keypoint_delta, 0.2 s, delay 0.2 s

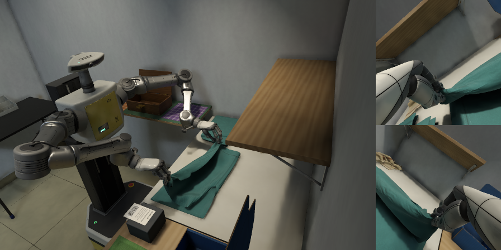R -170 763 809, 44 89 -11, 87 -45 -21, 0, tips 17 41 135, 26 53 135, 7 54 135, -11 51 132. L 93 816 1147, 50 82 -26, -73 57 38, 1, tips 17 -40 135, 26 -55 136, 10 -58 137, -11 -52 132. Base. Camera 904, -5 52 85, 100 10 0

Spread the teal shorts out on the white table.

R480547507500500507500500509t506543477i491476488m499489494r500500500 L487524506512491495504494499t506457477i493525488m496516491r500500500 B500500500
